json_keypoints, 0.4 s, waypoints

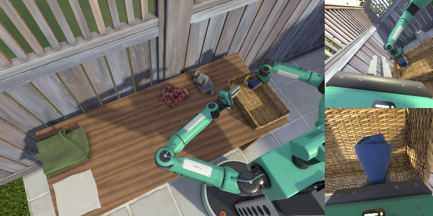R 620 -358 879, -10 1 -100, 100 0 -10, 15. L 529 -4 1200, 29 -96 0, -52 -15 -84, 11. Base. Camera 119 675 2326, 39 -19 -90, -43 -90 1
{"right": {"points": [631.7, -358.9, 998.6, 602.6, -357.5, 880.8, 637.4, -357.5, 877.4]}, "left": {"points": [494.3, 111.3, 1199.7, 520.7, -6.0, 1186.4, 536.9, -1.2, 1212.6]}, "base": [0.0, 0.0, 0.000]}

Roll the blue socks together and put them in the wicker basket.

{"right": {"points": [636.8, -359.7, 986.8, 603.7, -358.3, 870.4, 634.9, -358.2, 865.8]}, "left": {"points": [494.3, 111.4, 1199.6, 520.7, -6.0, 1186.4, 536.9, -1.1, 1212.6]}}
